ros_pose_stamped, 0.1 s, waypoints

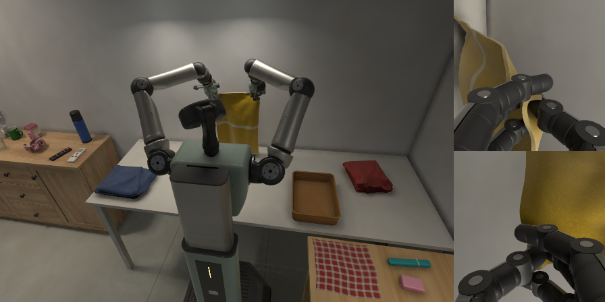R 662 -121 478, 63 0 -78, -3 100 -2, 0, tips 0 6 140, 23 -3 142, 0 15 152, -23 -11 141. L 661 132 469, 63 -8 -77, 77 3 63, 0, tips 0 6 145, 23 11 141, 0 -10 149, -23 5 144. Base. Camera -757 -271 1108, 79 20 -58, 20 -98 -7
right_pose: {position: {x: 0.6623, y: -0.1212, z: 0.4779}, orientation: {x: -0.019, y: 0.943, z: -0.006, w: 0.334}}
right_gripper: {position: 0.0000}
right_thumb: {thumb_x: 0.0000, thumb_y: 0.0058, thumb_z: 0.1400}
right_index: {index_x: 0.0230, index_y: -0.0032, index_z: 0.1415}
right_middle: {middle_x: 0.0000, middle_y: 0.0154, middle_z: 0.1515}
right_ring: {ring_x: -0.0230, ring_y: -0.0110, ring_z: 0.1406}
left_pose: {position: {x: 0.6606, y: 0.1317, z: 0.4690}, orientation: {x: 0.663, y: 0.667, z: 0.208, w: 0.269}}
left_gripper: {position: 0.0000}
left_thumb: {thumb_x: 0.0000, thumb_y: 0.0061, thumb_z: 0.1446}
left_index: {index_x: 0.0230, index_y: 0.0107, index_z: 0.1412}
left_middle: {middle_x: 0.0000, middle_y: -0.0100, middle_z: 0.1490}
left_ring: {ring_x: -0.0230, ring_y: 0.0046, ring_z: 0.1443}
base: {forward: 0.0000, left: 0.0000, turn_left: 0.000}

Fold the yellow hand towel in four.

right_pose: {position: {x: 0.6144, y: -0.1236, z: 0.4548}, orientation: {x: -0.020, y: 0.951, z: -0.007, w: 0.308}}
right_thumb: {thumb_x: 0.0000, thumb_y: 0.0156, thumb_z: 0.1329}
right_index: {index_x: 0.0230, index_y: -0.0034, index_z: 0.1416}
right_middle: {middle_x: 0.0000, middle_y: -0.0120, middle_z: 0.1395}
right_ring: {ring_x: -0.0230, ring_y: -0.0108, ring_z: 0.1409}
left_pose: {position: {x: 0.6137, y: 0.1315, z: 0.4461}, orientation: {x: 0.668, y: 0.674, z: 0.189, w: 0.253}}
left_thumb: {thumb_x: 0.0000, thumb_y: -0.0144, thumb_z: 0.1322}
left_index: {index_x: 0.0230, index_y: 0.0111, index_z: 0.1403}
left_middle: {middle_x: 0.0000, middle_y: 0.0101, middle_z: 0.1404}
left_ring: {ring_x: -0.0230, ring_y: 0.0117, ring_z: 0.1406}
base: {forward: -0.0003, left: -0.0005, turn_left: -0.001}
